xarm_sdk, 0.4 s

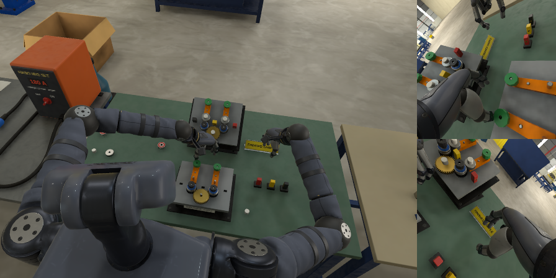R 621 -322 133, 0 0 -100, 94 34 0, 48, tips 15 15 124, 24 78 126, 6 78 125, -10 40 65, -21 39 59. L 574 -69 92, 0 0 -100, -70 72 0, 64, tips 8 -5 123, 24 -84 125, 6 -84 125, -10 -40 66, -21 -39 59. Base. Camera -96 -145 938, 67 7 -74, 15 -99 4
right.set_servo_cartesian([620.7, -322.3, 133.0, 179.9, 0.0, 110.0])
right.set_gripper_position(425)
right.move_thumb(15.3, 15.4, 124.3)
right.move_index(24.2, 78.4, 125.7)
right.move_middle(6.4, 78.4, 125.1)
right.move_ring(-9.8, 39.7, 65.5)
right.move_little(-21.4, 39.3, 59.4)
left.set_servo_cartesian([573.8, -68.7, 91.8, 179.9, -0.1, -135.8])
left.set_gripper_position(570)
left.move_thumb(7.8, -4.5, 123.5)
left.move_index(23.9, -83.8, 125.4)
left.move_middle(5.8, -84.1, 124.9)
left.move_ring(-9.8, -40.2, 66.0)
left.move_little(-21.0, -39.4, 59.2)
base.move(0.0, 0.0, 0.0)

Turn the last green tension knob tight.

right.set_servo_cartesian([619.9, -322.9, 133.2, 179.8, 0.0, 110.0])
right.set_gripper_position(428)
right.move_thumb(15.4, 14.7, 124.3)
right.move_index(23.4, 78.8, 124.8)
right.move_ring(-9.9, 39.9, 65.1)
right.move_little(-21.3, 39.2, 59.1)
left.set_servo_cartesian([538.5, -70.0, 92.2, 180.1, -0.1, -135.8])
left.set_gripper_position(506)
left.move_thumb(16.6, -11.1, 124.5)
left.move_index(23.8, -84.0, 125.4)
left.move_ring(-9.9, -40.2, 65.8)
left.move_little(-20.7, -39.5, 59.3)
base.move(0.1, 0.0, -0.1)
